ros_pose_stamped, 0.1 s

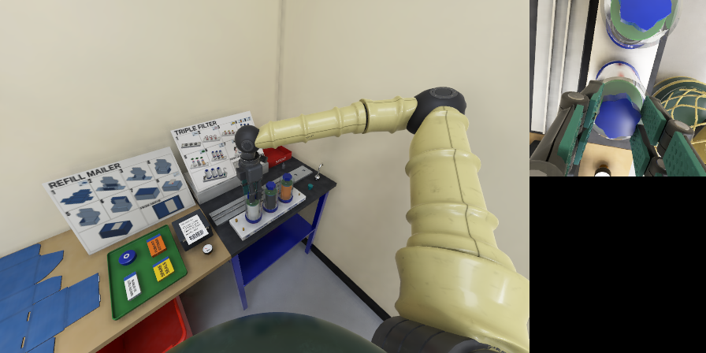R 623 -118 980, 0 0 -100, -96 -28 0, 39. Base. Head -16 39. Camera 132 -25 1464, 75 -22 -63, -28 -96 0
pose: {position: {x: 0.6229, y: -0.1176, z: 0.9796}, orientation: {x: -0.801, y: 0.599, z: 0.000, w: 0.000}}
gripper: {position: 0.0386}
base: {forward: 0.0000, left: 0.0000, turn_left: 0.000}
head: {pan: -0.286, tilt: 0.679}

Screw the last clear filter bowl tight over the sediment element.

pose: {position: {x: 0.6233, y: -0.1170, z: 0.9794}, orientation: {x: -0.789, y: 0.614, z: 0.001, w: 0.000}}
gripper: {position: 0.0261}
